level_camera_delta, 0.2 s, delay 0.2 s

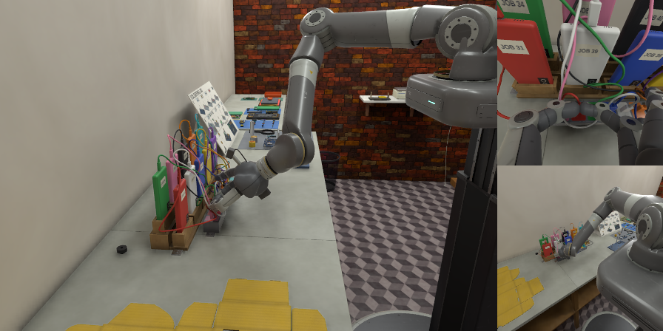R -103 472 986, -78 61 17, 18 -4 98, 0, tips 0 -13 157, 30 115 165, 0 8 160, -30 115 165. Base. Camera 1338, 0 34 94, 100 1 0

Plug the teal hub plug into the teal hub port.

R498508501500501500500t500502499i500489507m500494497r500490506 B500500500
